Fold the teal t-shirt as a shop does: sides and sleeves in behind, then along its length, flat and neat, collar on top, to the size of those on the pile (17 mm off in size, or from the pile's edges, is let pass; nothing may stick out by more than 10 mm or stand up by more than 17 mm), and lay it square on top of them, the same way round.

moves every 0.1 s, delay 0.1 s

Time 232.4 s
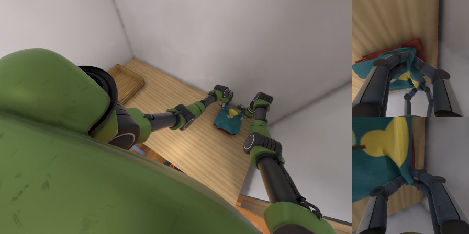C563 R630704358519591537549459577000t500488644i512506646m488502646e588624277 L600704378522597492582486556002t500511644i512492646m488492646e509633316

R499500500
R499499499
hold
hold
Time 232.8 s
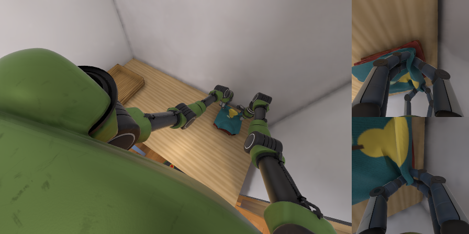C563 R630705359520591537549458576000t500488644i512506646m488502646e588623277 L600705378521597493582486555002t500511644i512492646m488492646e510632317

hold
hold
R499498498
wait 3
R499498498 L499498498
R498496497501500500500 L498496497501500500500
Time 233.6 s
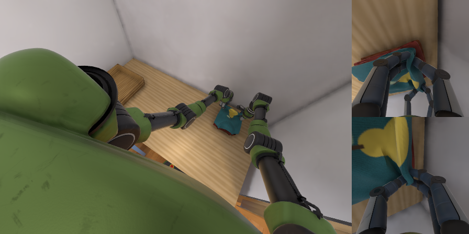C563 R630705358520591537549458576000t500488644i512506646m488502646e588624277 L600705378521597493582486555002t500511644i512492646m488492646e510632317

R497492495502500499500 L497493494502501500500
R495488492503500499500 L495488492503502500500
R493483489503500498500 L493483488503503500500
R491479487504500498500 L492478485504503500500
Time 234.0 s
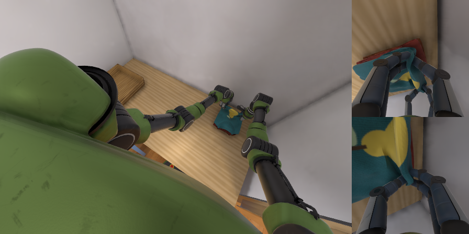C563 R629702357521590539549456575000t500488644i512506646m488502646e586628274 L599702376521598495583485554002t500511644i512492646m488492646e508634315

R490477486504499497500 L491476484505503501500
R490476485505499497500 L491476483505503501500
R489477485507499496500 L490477483505504499500
R489478483509499495500 L490478482505505498500
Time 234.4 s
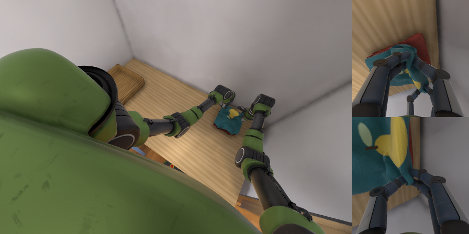C563 R626694353523587544547450573000t500488644i512506646m488502646e581637265 L597694371521598500585482550002t500511644i512492646m488492646e503640309

R488479482510499494500 L489478482505505497500
R488479481510500494500 L489478481505505497500
R488479481510500494500 L488478481504505497500
R489479481509500495500 L488479481504505497500
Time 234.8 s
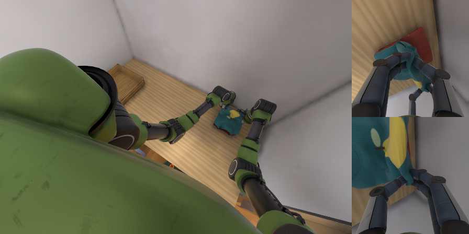C563 R623687347529579554542439567000t500488644i512506646m488502646e575645254 L593687365524597505587476543002t500511644i512492646m488492646e497646303

R489480481508500495500 L488480481503504497500
R489480481508500495500 L489480480502504498500
R488481480508500495500 L489480480502504498500
R488481481507500496500 L489481480502504498500
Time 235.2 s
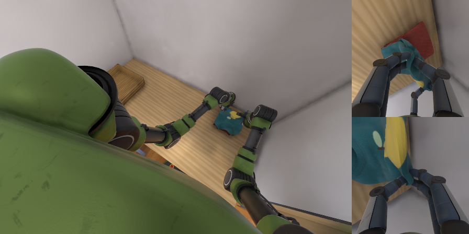C563 R619680341533571562538430560000t500488643i512506646m488502646e569651244 L590680359527596507588472538002t500511644i512492646m488492646e492649298

R490484483506500497500 L490483483502503498500
R492487486505500497500 L491486486501503499500
R494491490 L494491491
R496494494502500499500 L496495495
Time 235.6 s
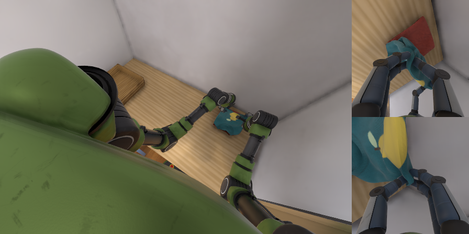C563 R616675336536565567535424555000t500488643i512506646m488503646e565654237 L587674354530595508589469534002t500511644i512492646m488492646e488651294

L498497498
L499498499500500499500
hold
L499499499
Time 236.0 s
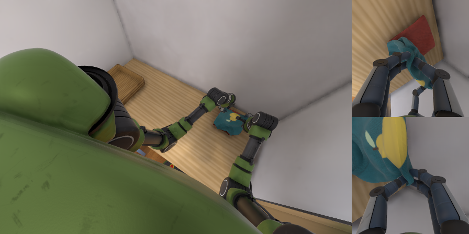C563 R615674335536564567535424554000t500488643i512506647m488503646e564654235 L586674353530595508589469534002t500511644i512492646m488492646e487652294

hold
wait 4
R499495499 L499495499
R499488499e501491501 L499488499e502490501
R499479499e501482501 L499479499e502481501
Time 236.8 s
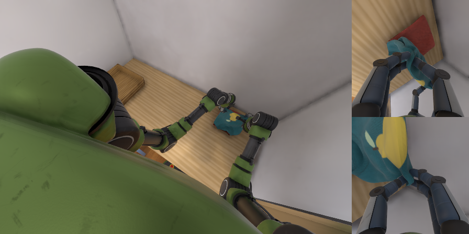C563 R615673335536564567535424554000t500488643i512506647m488503646e564654235 L586673353530595508589469534002t500511644i512492646m488492646e487652294

R500471500e501474502 L499471499e502474502
R499469499e501473502 L499469499e502473502
R499469499e501474502 L499469499e502473502
R499472499e500474501 L499472500e502474502
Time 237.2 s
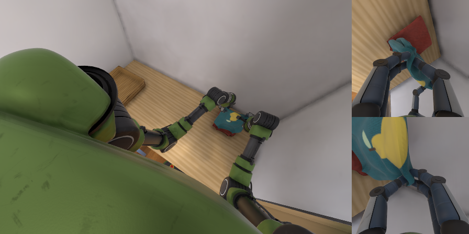C563 R616672335536564567535424554000t500488643i512506647m488503646e564654235 L586672353530595508589469534002t500511644i512492646m488492646e487652294

R499474500e500474501 L499474500e501474501
R499474500e500474500 L499474499e501474501
R499475499e500474500 L499474499e501474501
R499474499e500474500 L499473499e501474501
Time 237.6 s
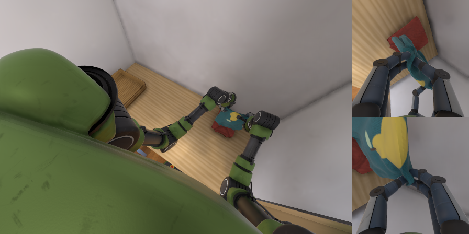C563 R615671335536564567535424554000t500488643i512506647m488503646e564654235 L586671353530595508589469534002t500511644i512492646m488492646e487652294

R499475499e500474500 L499475499e501474501
R500479499e499474499 L499479499e500474500
R500486499e499481499 L499487499e500481500
R499494499
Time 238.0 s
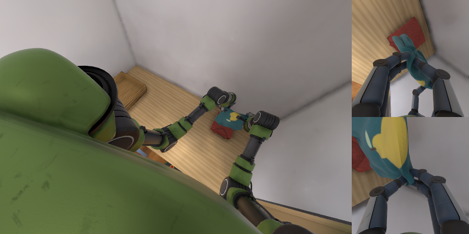C563 R615672335536564567535424554000t500488643i512506647m488503646e564654235 L586672353530595508589469534002t500511644i512492646m488492646e487652294

hold
hold
hold
hold
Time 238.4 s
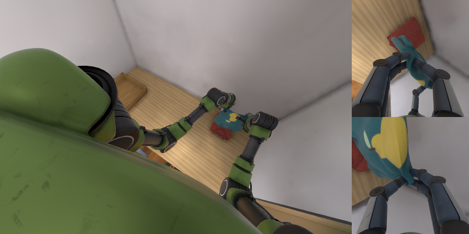C563 R615673335536564567535424554000t500488643i512506647m488503646e564654235 L586673353530595508589469534002t500511644i512492646m488492646e487652294

hold
hold
hold
hold
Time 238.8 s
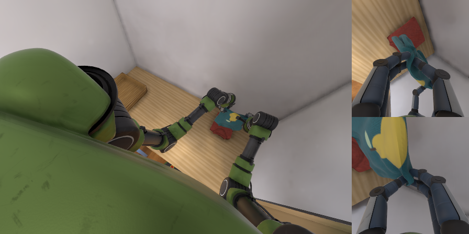C563 R615673335536564567535424554000t500488643i512506647m488503646e564654235 L586673353530595508589469534002t500511644i512492646m488492646e487652293

hold
hold
hold
hold
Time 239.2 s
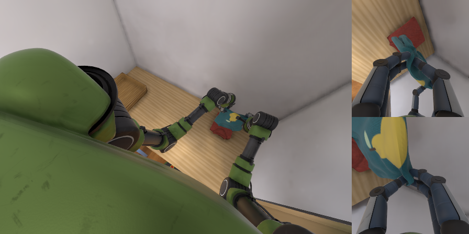C563 R615673335536564567535424554000t500488643i512506647m488503646e564654235 L586673353530595508589469534002t500511644i512492646m488492646e487652293

hold
hold
hold
hold
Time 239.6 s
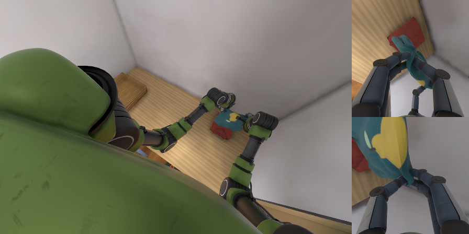C563 R615673335536564567535424554000t500488643i512506647m488503646e564654235 L586673353530595508589469534002t500511644i512492646m488492646e487652294

hold
R499500498501499500500 L499500498499500499500
R497501497502498502500 L498501496497500498500
R495503495502496504500 L497503494495500496500
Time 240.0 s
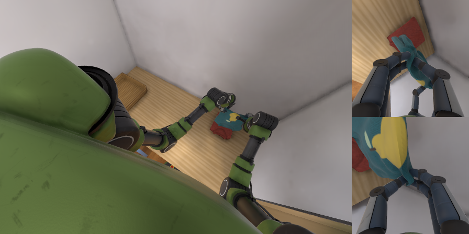C563 R615673335536564568535424554000t500488643i512506647m488503646e564654234 L586673353531595507589469534002t500511644i512492646m488492646e487652293

R494504493503494506500 L496504491492500495500
R492506491504493507500 L495506489490500493500
R491507490504492508500 L495507488489500493500
R491507490504492509500 L494508488489499492500
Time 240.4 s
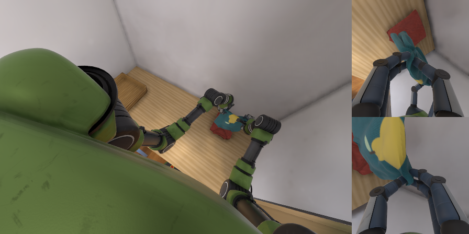C563 R614675333528564572536424554000t500488643i512506646m488503646e564655232 L585675350536593499587467537002t500511644i512492646m488492646e484653293

R491507490504491509500 L494508488489499492500
R490509489504491509500 L494509487489498492500
R489510488503492509500 L494509485490497492500
R488510488502493509500 L493511484491496492500
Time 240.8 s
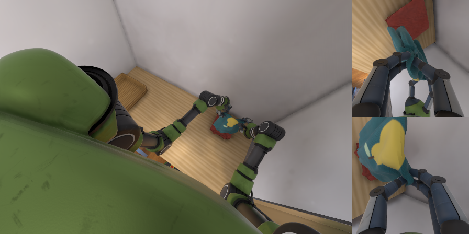C563 R610678330513563577539425554000t500488643i512506646m488503646e563656228 L584678346544589488583464542002t500511644i512492646m488492646e480654291

R488510488502493509500 L493511483492495492500
R488511487502493508500 L493511483493495492500
R488511487501493507500 L493511483494495493500
R488511487501494507500 L494511483495495494500
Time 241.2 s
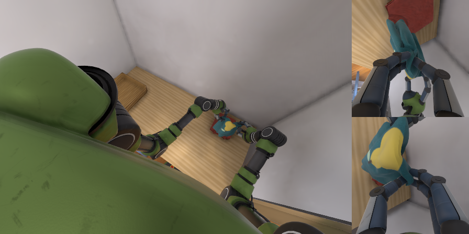C563 R606682326500561579542428555000t500488643i512506646m488503646e562656225 L582682340553583482577462551002t500511644i512492646m488492646e474656286

R488511487500495505500 L494512483496496496500
R489512487499497503500 L493512484497497497500
R490510489499498502500 L493510487
R492508491 L494508489
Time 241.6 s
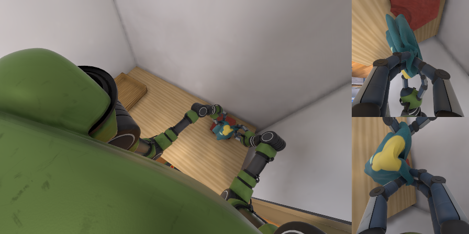C563 R602686322491561579543431558000t500488643i512506646m488503646e560657222 L580686335558579480573460556001t500511644i512493646m488492646e468657281

R494505494 L496505492
R497503496 L498503495
R499501498500499500500
hold
